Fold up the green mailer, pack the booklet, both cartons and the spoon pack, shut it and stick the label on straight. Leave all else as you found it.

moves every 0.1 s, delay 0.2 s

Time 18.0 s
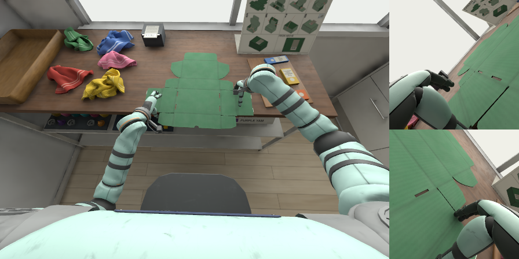C566 R551629352501599487492513599080t513489603i518588604m503589605e600590278 L457626338507588547486547413081t513511603i518411604m503410605e423620232 E502555

hold
R500499496500499500500 L500499494500499500500
R499499492m501499500 L500499488t501501500
R499499489499498500500 L500498485500499500500
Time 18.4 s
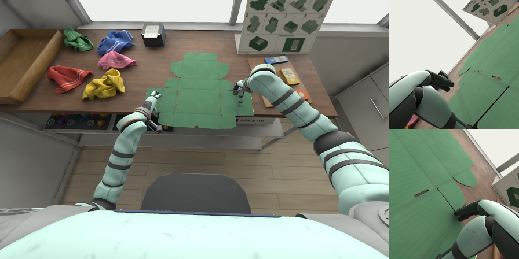C566 R551629352501599488492512599080t513489603i518591604m503589605e600590277 L457626337507588546487547413081t512510603i518411604m503410605e424620231 E502555

R499499489499498500500i499499500 L500498484500498500500
R499499490i499498501 L501499486e502500488
R500498493499499500500 L500498489500499500500e497499493
R503491499 L497490494e495499499
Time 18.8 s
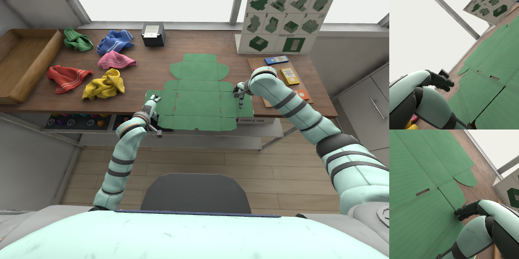C566 R551628348502599488490512599080t513489603i518590604m504590605e602590275 L457626331506588547489547413081t513511603i518411604m503410605e425620225 E502555

R506483505499501502500m500498501 L499484498499500500500e495499508
R507481512495509511500m500501500 L521489501494503502500e504501523
R508483517490517520500m499501500 L544498502489506503500e511503539
R509484518488521523500 L555501502486507503500e512500549
